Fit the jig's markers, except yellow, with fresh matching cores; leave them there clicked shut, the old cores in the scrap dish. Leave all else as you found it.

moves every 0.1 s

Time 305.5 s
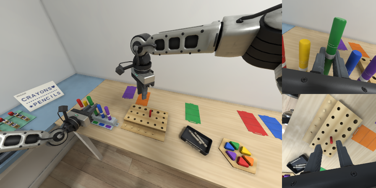C541 R499571333500600500451500587031e560505296 L431596343530512594595500469017e373540259 E505540

L500501500
L500503500
L500504500
L500506500
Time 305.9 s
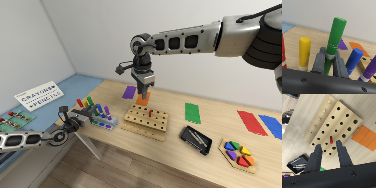C541 R499571333500600500451500587031e560505296 L431598343530512594595500469017e374541259 E505540

L500510500
L500515500
L500517500
L500517500
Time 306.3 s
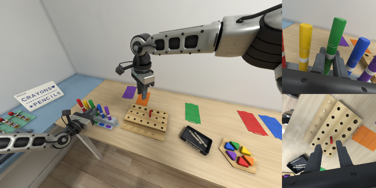C541 R499571333500600500451500587031e560505296 L431604343531512594595500469017e375543262 E505540

L500514499
L500511500
L500510500
L500508500499500501500
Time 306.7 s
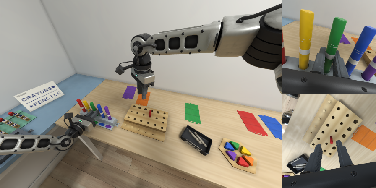C540 R499571333500600500451500587031e560505296 L431608344530512595595500469017e377546265 E505540

L500511499497500501500
L500514499
L500515499497500501500
R499501502 L500514499
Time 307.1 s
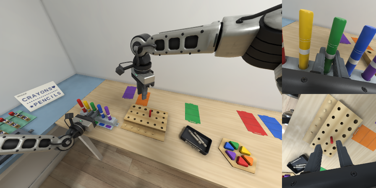C540 R498571333500600500451500587031e559505297 L431608344530511595595501470017e377547265 E505540

L500510499
L500506499497500500500
L500502499499500500500
L500498499
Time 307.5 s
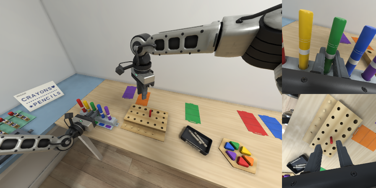C541 R498571333500600500451500587031e560505296 L431608343530512595595501470017e377546264 E505540

hold
L500498500
hold
hold
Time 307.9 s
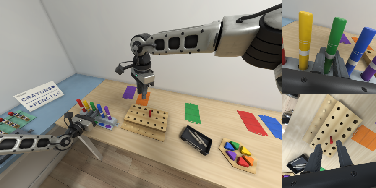C541 R498571333500600500451500587031e560505296 L431607343530513595595500470017e376546264 E505540

L500498500
L500496500
L500499500e501498503
L500503500
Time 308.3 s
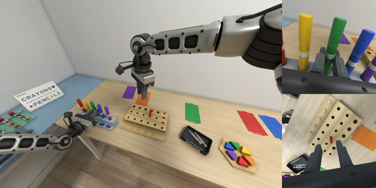C541 R498571333500600500451500587031e560505296 L431607343530513595595500470017e376545264 E505540

L500505500
L500505500
L500506500
L500508500498500500500
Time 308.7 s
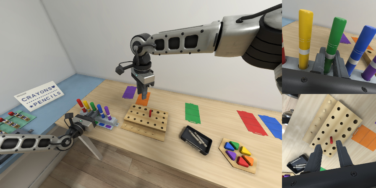C540 R498571333500600500451500587031e560505296 L431608344530512595595501470017e377546265 E505540

L500513500
L500516499496500501500
L500517499
L500516499496501501500
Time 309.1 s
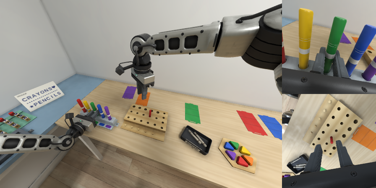C540 R498571333500600500451500587031e559505297 L431608344529512595595501470017e377547266 E505540

L500511499497501500500
L500505499498500500500
L500501499
L501497500499500500500
